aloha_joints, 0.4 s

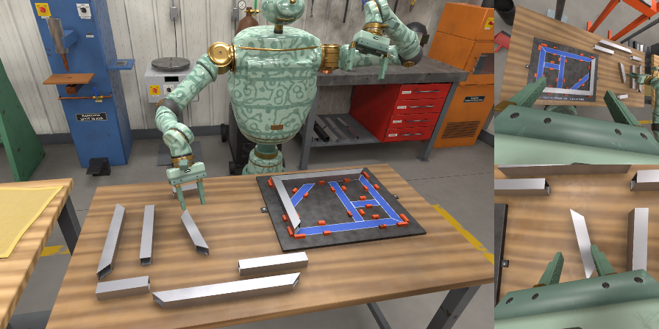R joints 45 48 -32 81 83 -85 23, 587 -388 109, 44 14 -89, 28 -96 -1, 52. L joints 105 58 -55 126 -123 119 27, 407 209 456, 51 -26 -82, -10 -97 24, 110. Torso joints 387. Base. Camera 1352 -378 739, -83 17 -54, 18 98 3
[1.834, 1.013, -0.958, 2.191, -2.154, 2.074, 0.479, 1.00, 0.781, 0.833, -0.558, 1.416, 1.443, -1.492, 0.395, 0.47, 0.387, 0.000, 0.000, 0.000]

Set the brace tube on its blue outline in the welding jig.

[1.835, 1.012, -0.959, 2.191, -2.155, 2.076, 0.479, 1.00, 0.770, 0.854, -0.533, 1.366, 1.476, -1.461, 0.290, 0.47, 0.387, 0.000, 0.000, 0.000]
